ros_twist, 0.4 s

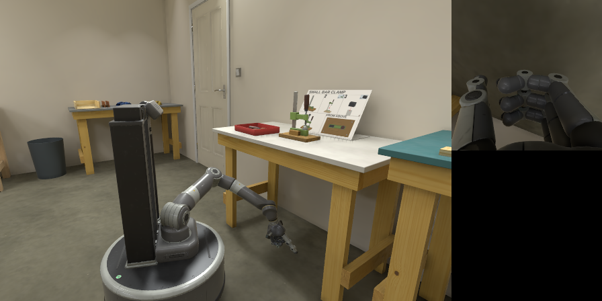R 698 136 69, 31 -10 -94, -50 83 -25, 44, tips 0 -93 176, 30 -25 119, 0 -25 119, -30 -25 119. Base. Camera 114 -1113 1043, 17 95 -25, 98 -18 -1

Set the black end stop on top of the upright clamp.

twist: {linear: {x: 0.000, y: 0.000, z: 0.000}, angular: {x: 0.00, y: 0.00, z: 0.00}}
gripper: {position: 0.044}
thumb: {thumb_x: 0.000, thumb_y: 0.000, thumb_z: 0.000}
index: {index_x: 0.000, index_y: 0.000, index_z: 0.000}
middle: {middle_x: 0.000, middle_y: 0.000, middle_z: 0.000}
ring: {ring_x: 0.000, ring_y: 0.000, ring_z: 0.000}
cmd_vel: {linear: {x: 0.263, y: 0.000}, angular: {z: -0.001}}
